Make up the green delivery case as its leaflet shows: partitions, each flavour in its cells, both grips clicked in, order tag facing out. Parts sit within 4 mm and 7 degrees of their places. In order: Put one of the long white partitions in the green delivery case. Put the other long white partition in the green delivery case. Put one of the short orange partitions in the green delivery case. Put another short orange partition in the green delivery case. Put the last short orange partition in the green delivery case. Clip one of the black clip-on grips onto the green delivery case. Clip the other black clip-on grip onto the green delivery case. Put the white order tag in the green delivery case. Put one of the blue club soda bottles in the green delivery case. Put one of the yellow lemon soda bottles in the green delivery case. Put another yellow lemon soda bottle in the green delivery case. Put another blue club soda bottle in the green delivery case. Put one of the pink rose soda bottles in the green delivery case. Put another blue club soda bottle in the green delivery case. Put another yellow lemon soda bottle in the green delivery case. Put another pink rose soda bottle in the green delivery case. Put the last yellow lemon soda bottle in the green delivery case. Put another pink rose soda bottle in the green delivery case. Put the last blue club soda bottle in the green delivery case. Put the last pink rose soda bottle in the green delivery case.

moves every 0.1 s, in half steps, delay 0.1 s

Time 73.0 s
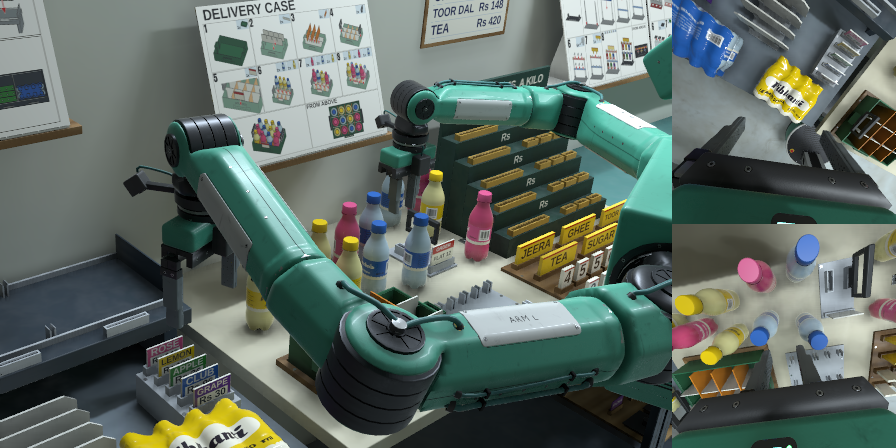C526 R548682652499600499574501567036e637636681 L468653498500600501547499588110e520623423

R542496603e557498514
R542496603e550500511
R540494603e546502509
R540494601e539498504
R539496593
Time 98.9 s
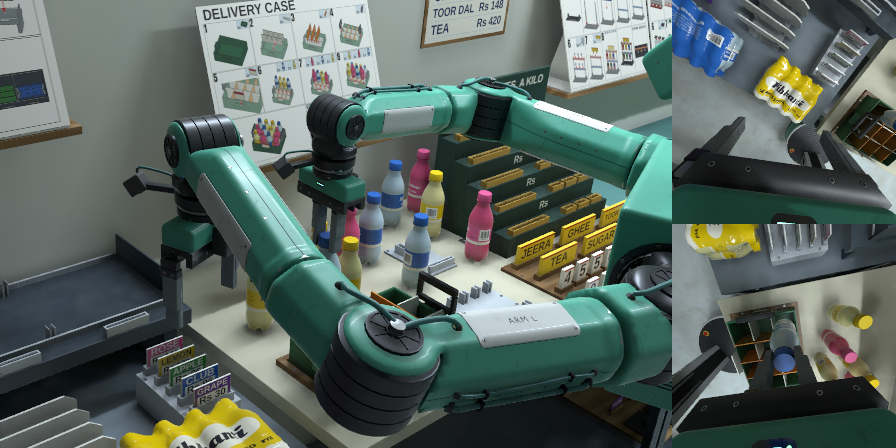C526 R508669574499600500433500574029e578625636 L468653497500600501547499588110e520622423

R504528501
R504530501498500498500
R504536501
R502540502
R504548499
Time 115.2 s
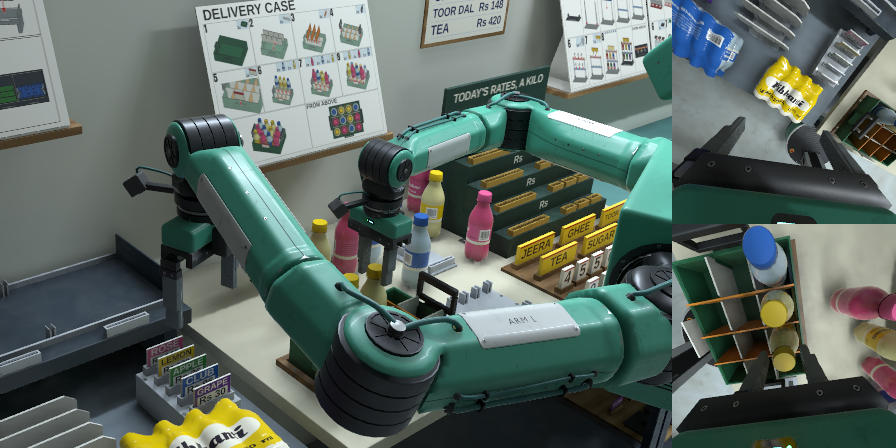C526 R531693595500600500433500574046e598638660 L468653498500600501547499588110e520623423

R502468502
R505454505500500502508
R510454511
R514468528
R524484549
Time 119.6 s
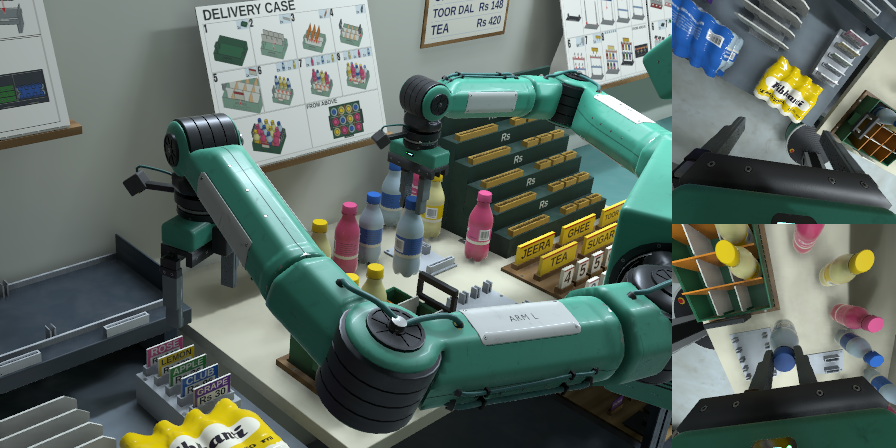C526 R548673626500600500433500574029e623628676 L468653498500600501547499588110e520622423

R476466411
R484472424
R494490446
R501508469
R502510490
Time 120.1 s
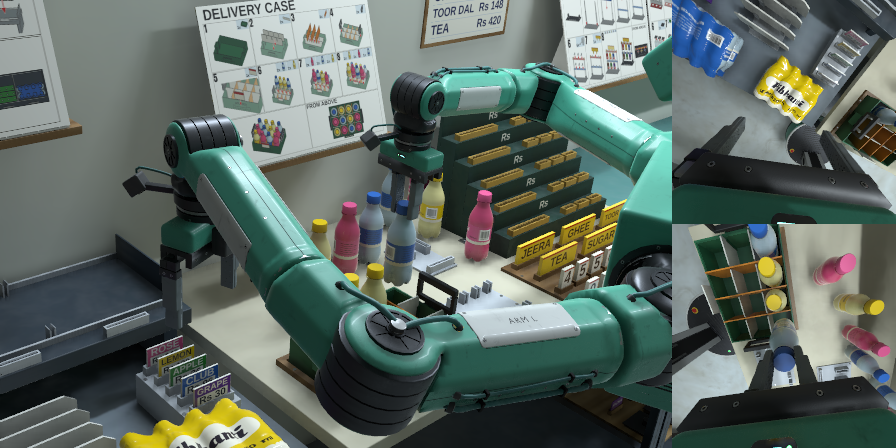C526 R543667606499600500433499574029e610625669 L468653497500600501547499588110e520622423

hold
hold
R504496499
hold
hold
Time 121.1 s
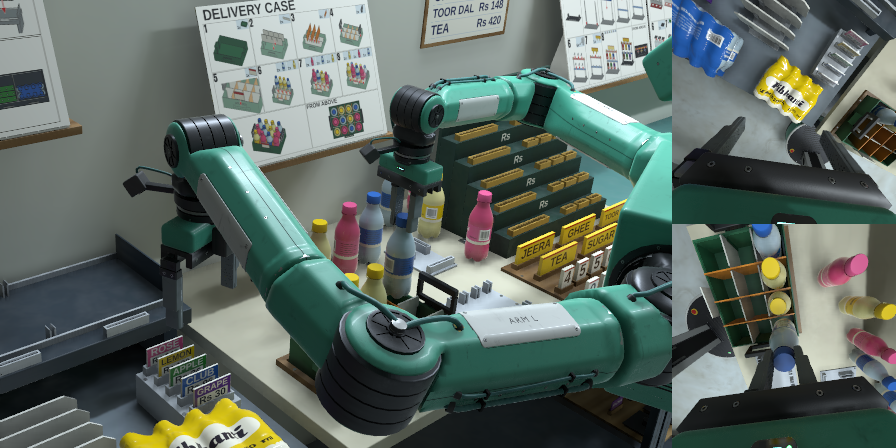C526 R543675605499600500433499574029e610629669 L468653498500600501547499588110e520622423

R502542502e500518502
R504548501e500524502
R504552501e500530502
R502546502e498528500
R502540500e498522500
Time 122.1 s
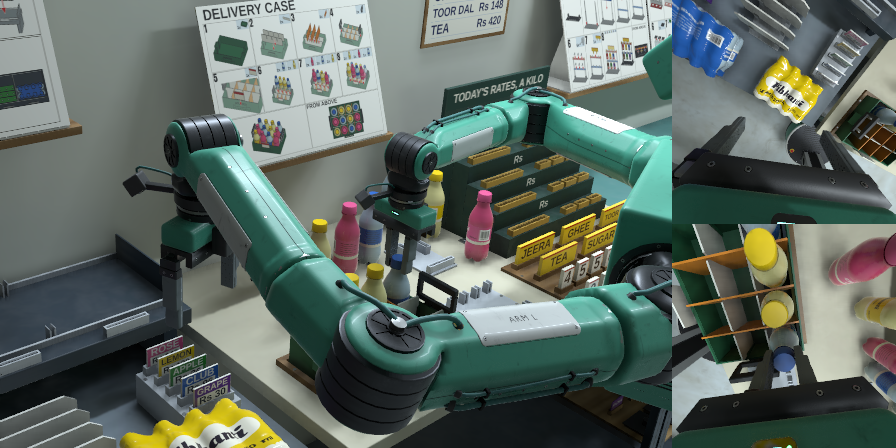C526 R542693605499600500433500574029e611637669 L468653498500600501547499588110e520622423

R502500502500500500517
hold
hold
hold
R504488499
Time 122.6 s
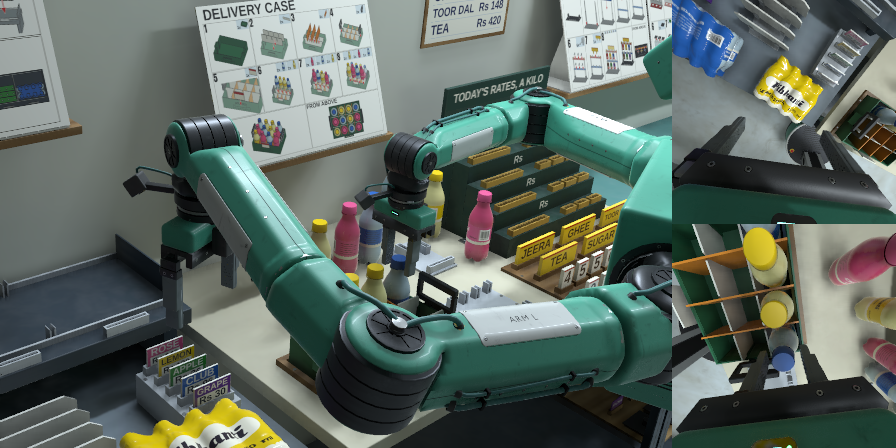C526 R542693606499600500433500574046e610637669 L468653498500600501547499588110e520622423

R504466499
R498454500500500500508
R490454503
R473468508
R447484512
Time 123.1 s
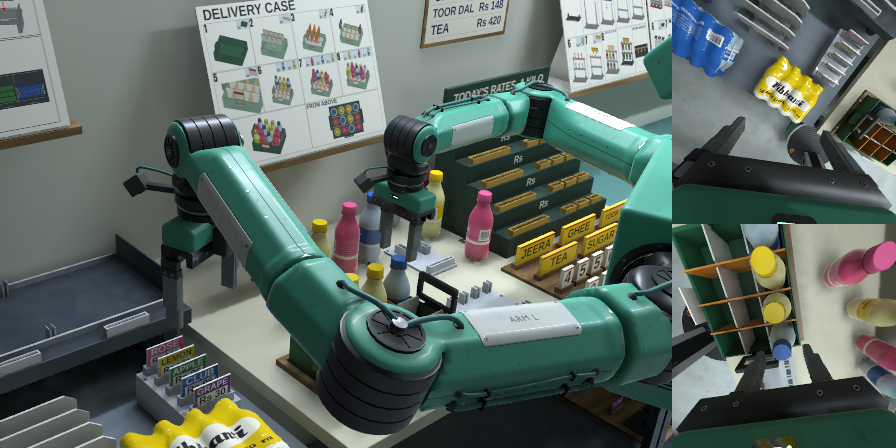C526 R540684606500600500433500574054e609633668 L468653497500600501547499588110e520622423

R424498516
R406500518e447496460
R398498522e444492454
R396496522
R404494521
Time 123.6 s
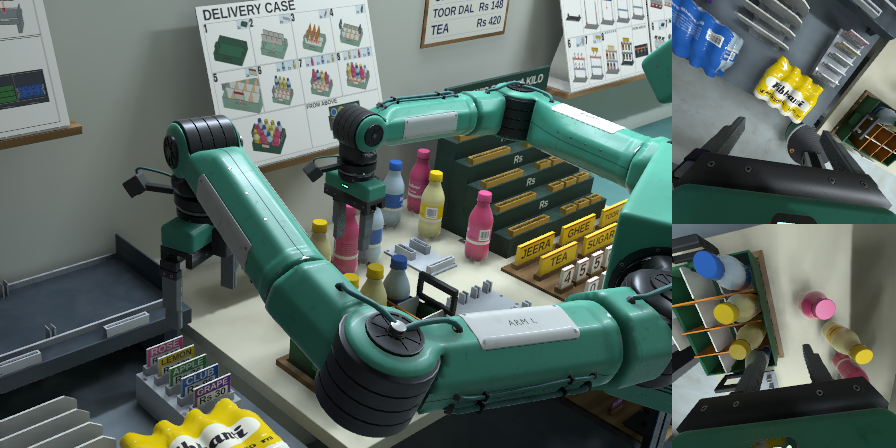C526 R512683612501600499433501574054e596632658 L468653498500600501547499588110e520623423

R418492517
R439498513
R463510510
R483514507
R496508503
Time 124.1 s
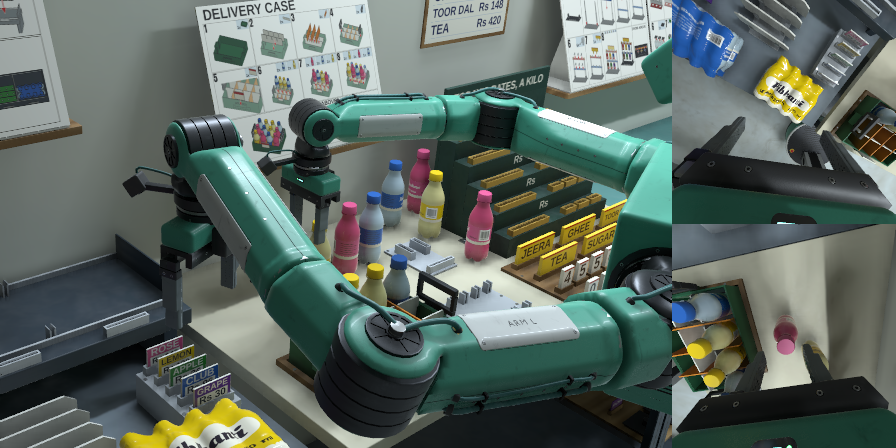C526 R500685615500600499433501574054e587634649 L468653498500600501547499588110e520623423

hold
hold
hold
R504516501
R504534501
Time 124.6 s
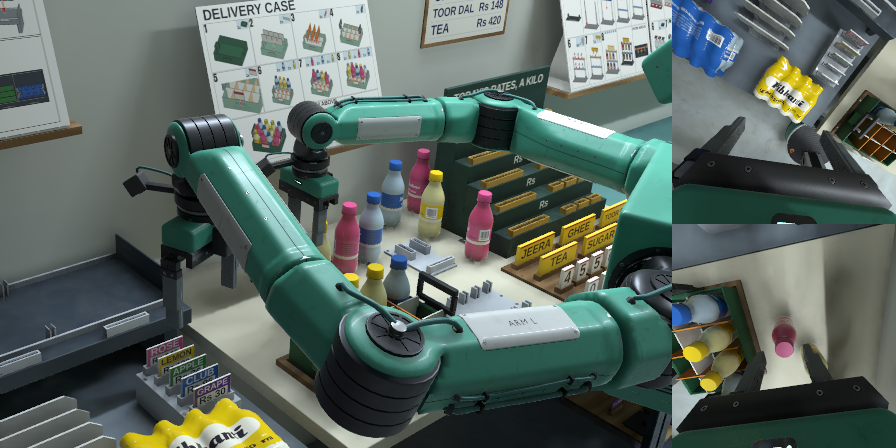C526 R500688615500600500433500574054e587634649 L468653497500600501547499588110e520623423

R502542502
R502534502500500500460
R504520499500500500460
R504506499500500502460
R502498502500500502469
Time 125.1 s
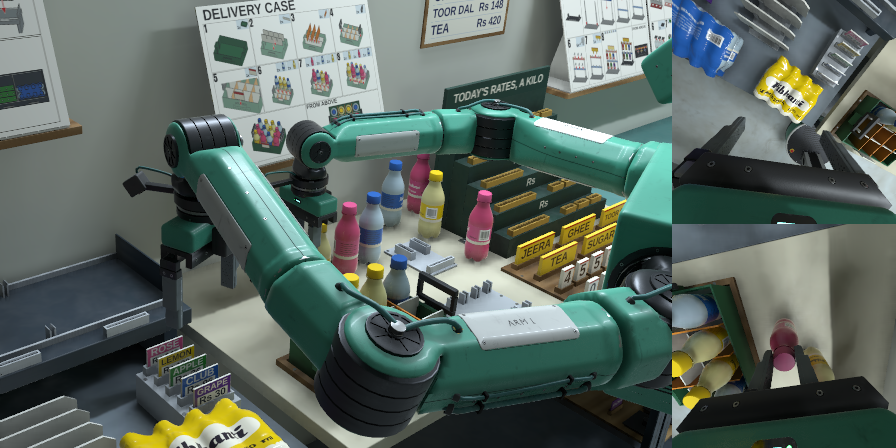C526 R500694615500600500433500574029e587639649 L468653498500600501547499588110e520623423

hold
hold
hold
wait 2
R504480499
R504460497
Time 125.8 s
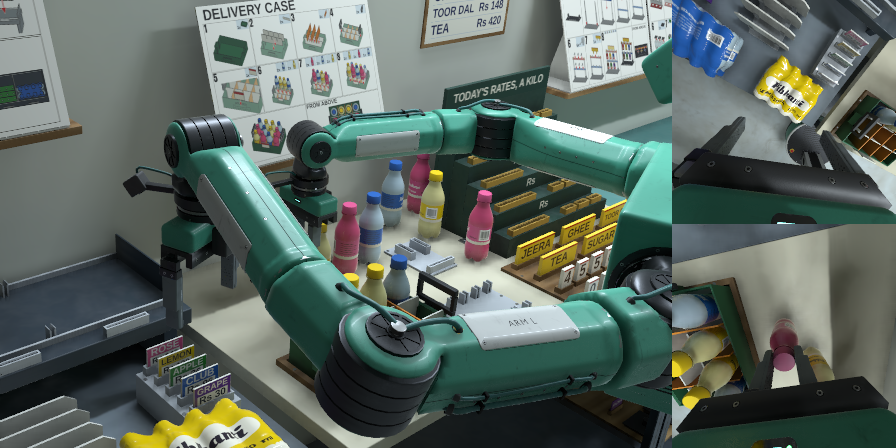C526 R500693615500600500433500574029e587638649 L468653498500600501547499588110e520623423

R510436486
R518420473e497458494
R522410460e495452491
R523408452e492456485
R522412448e491456481
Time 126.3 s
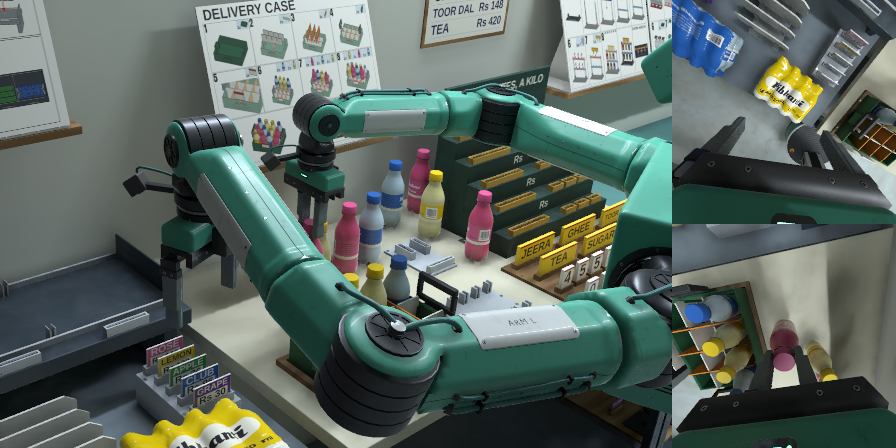C526 R503673607499600500433500574029e587628648 L468653497500600501547499588110e520623423

R522412448
R524412446
R525416439
R534432432
R545450424
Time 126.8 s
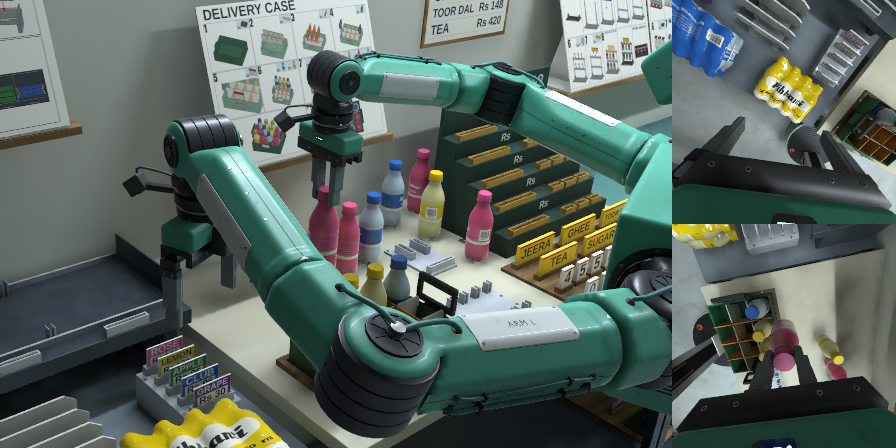C526 R509653593499600500433500574029e585617643 L468653498500600501547499588110e520623424

R552476419e491482481
R550500417e487492480
R541528423e480510477
R526550431e476524473
R508564446500500500500e476532473
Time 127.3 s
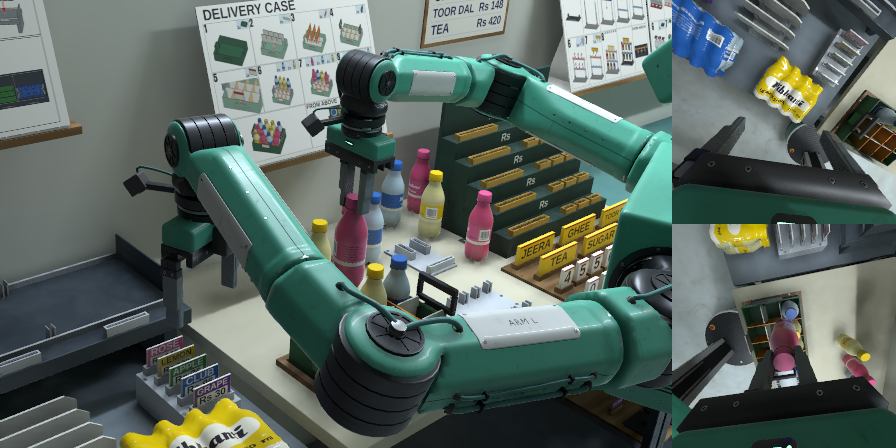C526 R520655569499600500433500574029e581617638 L468653497500600501547499588110e520623424

R498566460e478534477
R497558478
R501540492
R502520500
hold
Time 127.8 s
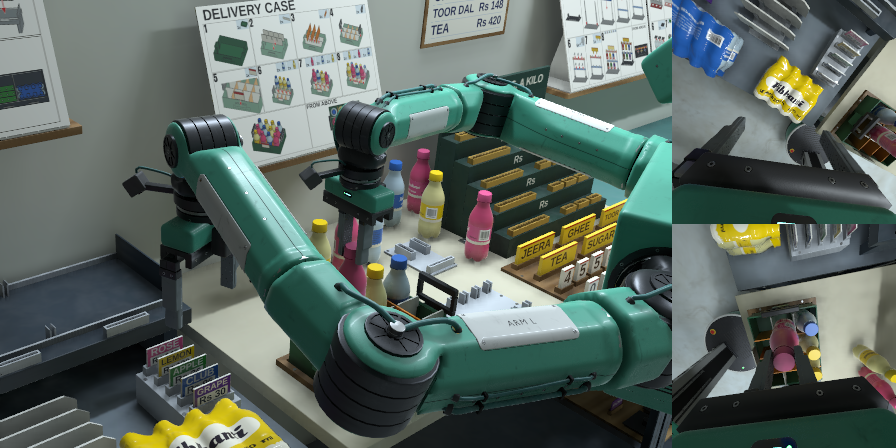C526 R519668563499600500433499574029e578623635 L468653498500600501547499588110e520623424

hold
hold
hold
R504508501
R506520499
R506526499498500498500
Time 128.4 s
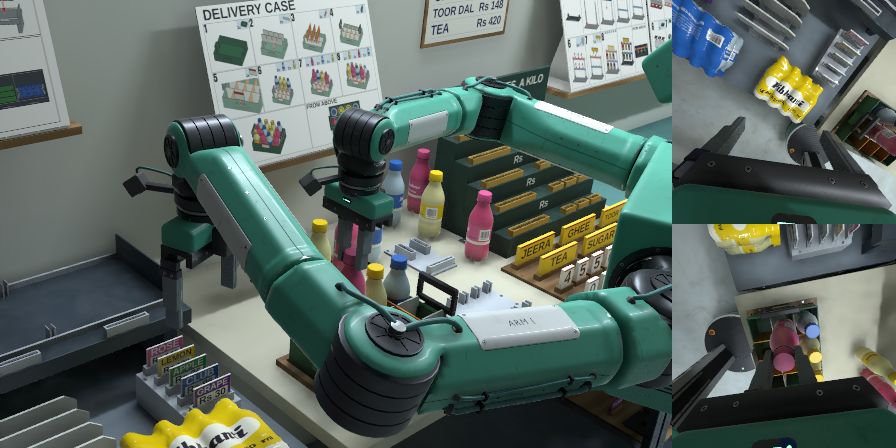C526 R519671563499600500433500574029e578625635 L468653498500600501547499588110e520623424

R504528501
R502534502
R502542502
R504548499e498526500
R504550501e498522498
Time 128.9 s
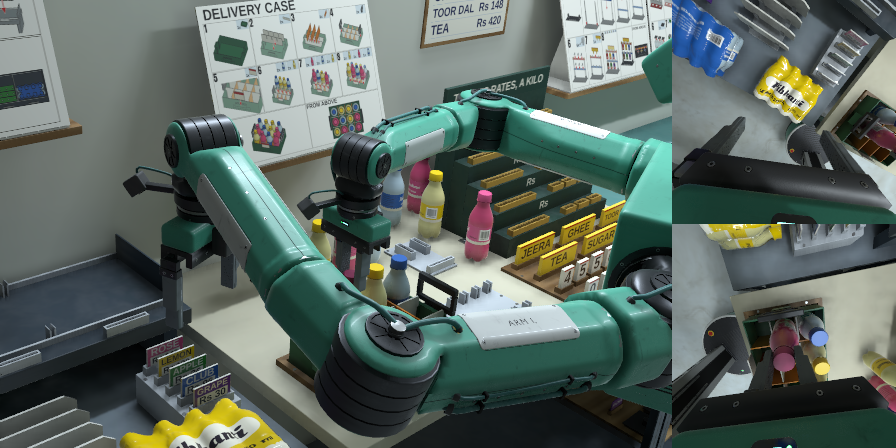C526 R519682563500600499433501574029e578631636 L468653498500600501547499588110e520623424

R504546499
R502540502
R502528500
R504520501
hold
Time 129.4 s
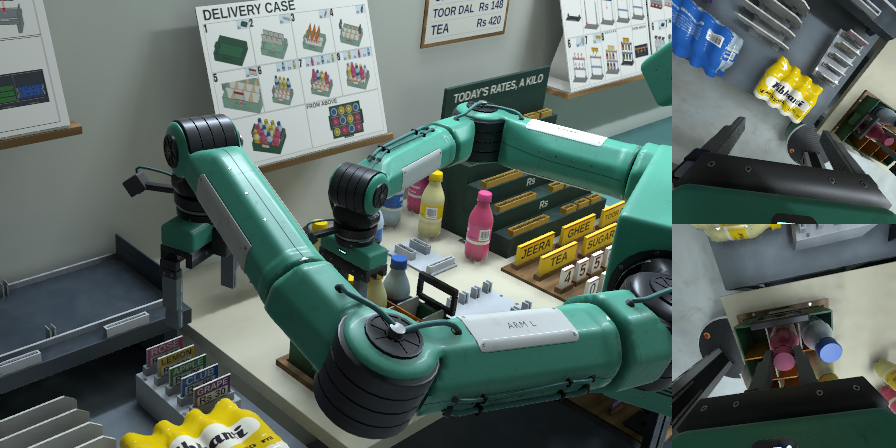C526 R519692563500600499433500574029e578636636 L468653498500600501547499588110e520623424

R502502502
hold
hold
R502502502500500500517
hold
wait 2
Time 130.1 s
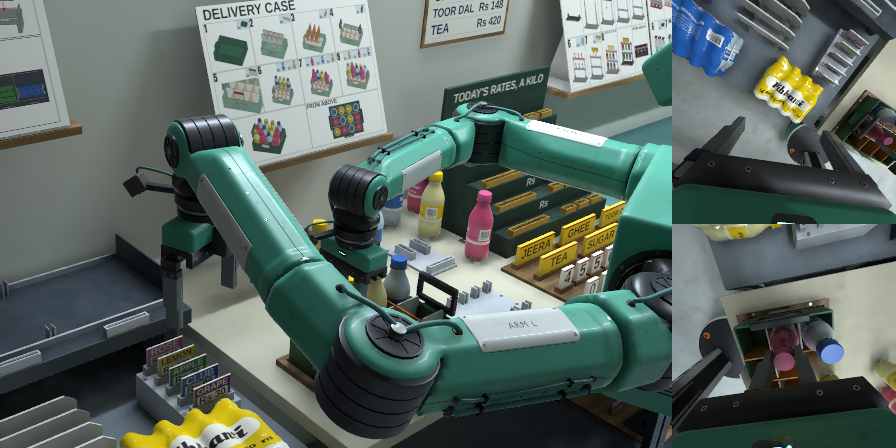C526 R519692563500600499433501574031e578636636 L468653497500600501547499588110e520623424

hold
hold
R504494499
R504476499
R504454501500500502508
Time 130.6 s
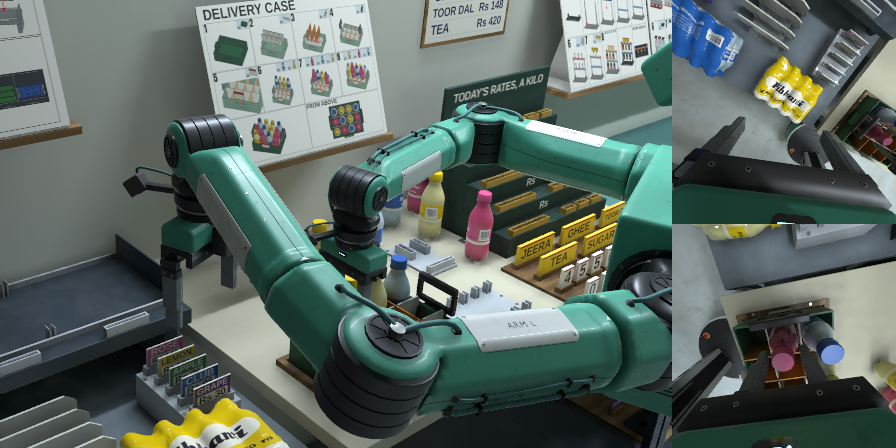C526 R519690563500600499433500574054e578636636 L468653498500600501547499588110e520623424

R506440511
R510438525500500500500
R516438552e523466533
R522442576500498500500
R527446595500496500500
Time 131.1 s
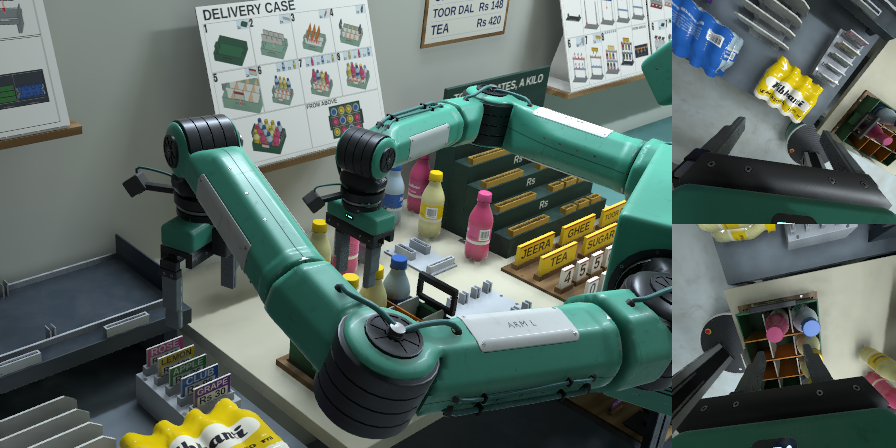C526 R522675573499600499433500574054e583627643 L468653497500600501547499588110e520623424

R530454601500496498500
R528458603500496500500
R528462603500496500500e559484558
R529466607500494500500
R530470607502494500500
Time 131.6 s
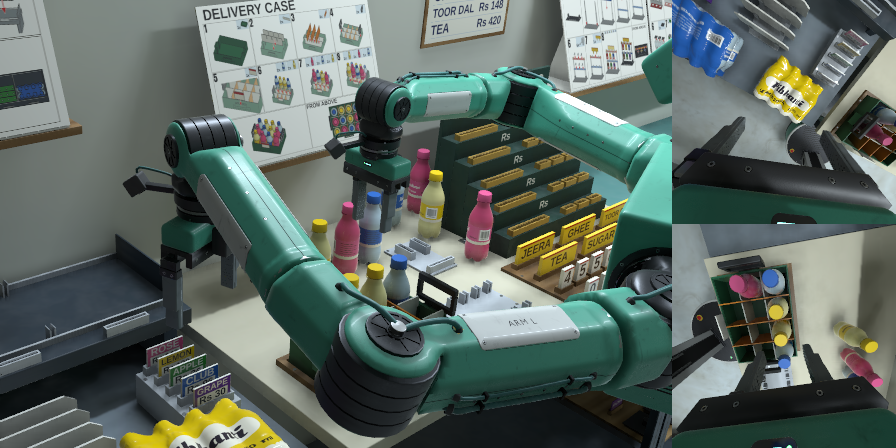C526 R530664604499600499429500570054e600624660 L468653497500600501547499588110e520623424

R530472607502496500500
R529472607500496500500
R529474607500494500500e563496539
R531476609500494498500e562494535
R531478609502494500500e557496530
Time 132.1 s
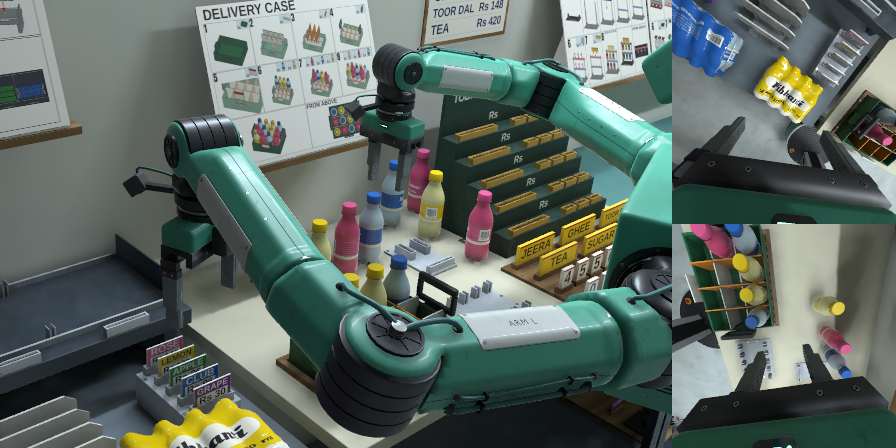C526 R537658629500600499426500567054e617623672 L468653498500600501547499588110e520623424

R531480609502496500500e555498526
R531480609500496500500
R531480609500494500500
R531484609
R529486607502496500500
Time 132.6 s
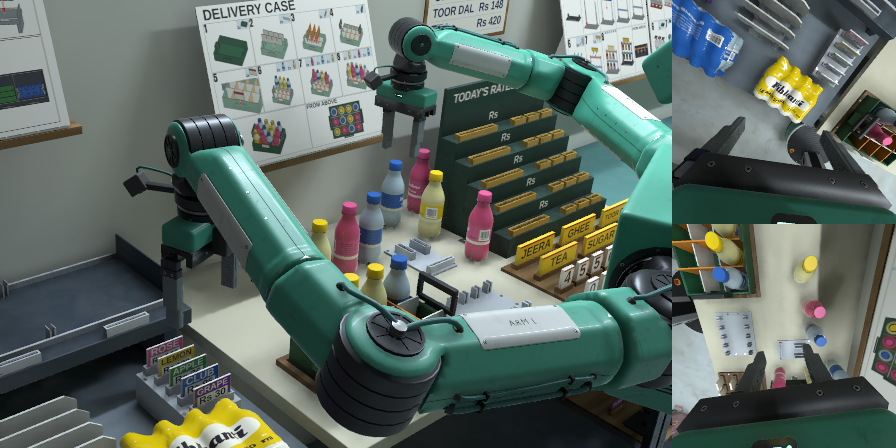C526 R545653662500600499423500563054e632624678 L468653498500600501547499588110e520623424

R527488607502494500500e536500511
R527492609e534500509
R525500609500496502500e523500507
R523510610500494502500
R519518608502494500500
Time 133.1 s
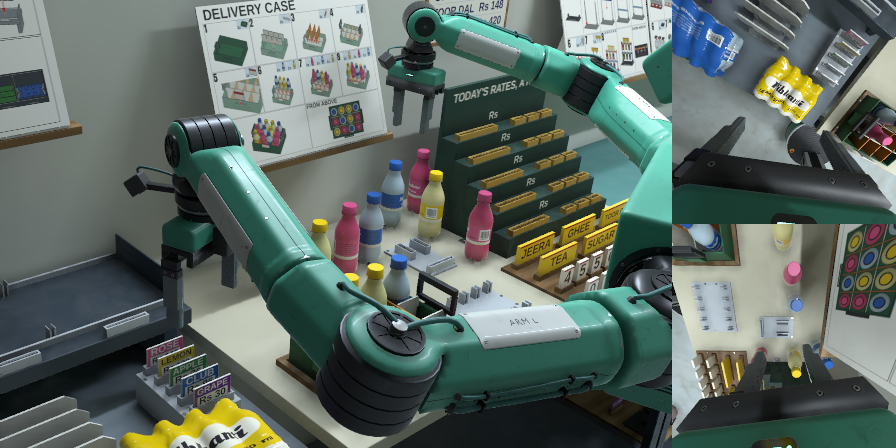C526 R552653691499600499419500559054e641624681 L468653498500600501547499588110e520623424

R512528607502496500500
R503542601502496500500
R498552595502496502500
R491564588502496502500e463516494
R488572581502496500500e454516489
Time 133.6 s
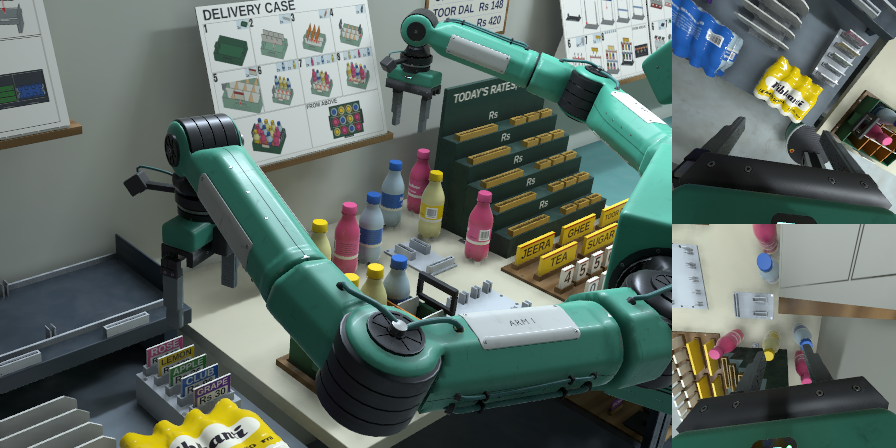C526 R552665715500600499417500556054e637628681 L468653498500600501547499588110e520623424

R486578567502496500500
R486578551
R490568530
R496550511
R498526500
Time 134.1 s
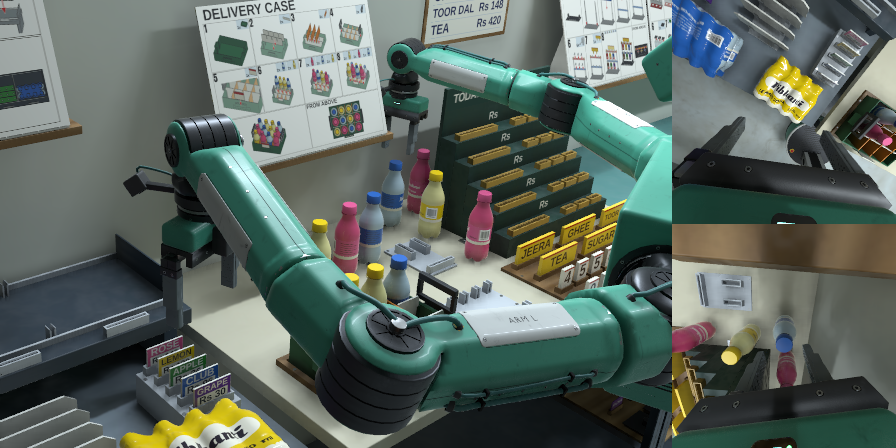C526 R550684728500600499416501555054e629635678 L468653498500600501547499588110e520623423

hold
hold
hold
hold
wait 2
R501498496
